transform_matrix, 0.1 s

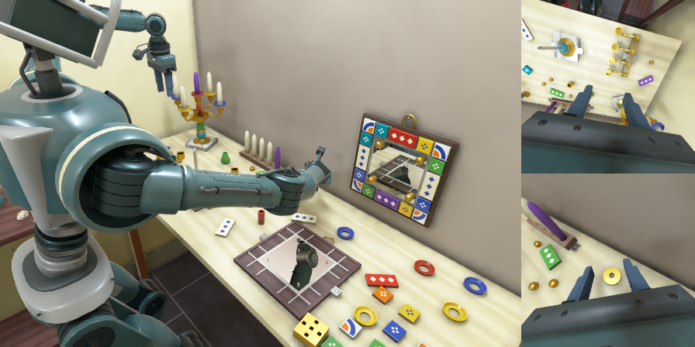R 704 -95 58, 54 54 -64, 70 -71 0, 53. L 420 340 336, 0 0 -100, 0 100 0, 55. Base. Camera -93 -714 707, 57 63 -53, 74 -67 1
right matrix: 0.457 0.703 0.545 0.704 0.451 -0.711 0.540 -0.095 0.767 -0.001 -0.642 0.058; gripper: 0.053
left matrix: -1.000 0.000 0.001 0.420 0.000 1.000 0.003 0.340 -0.001 0.003 -1.000 0.336; gripper: 0.055
base: 0.000 0.000 0.000

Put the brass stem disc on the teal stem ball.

right matrix: 0.454 0.705 0.546 0.705 0.454 -0.710 0.539 -0.095 0.767 0.003 -0.642 0.047
left matrix: -1.000 -0.001 0.000 0.420 -0.001 1.000 0.003 0.340 0.000 0.003 -1.000 0.336
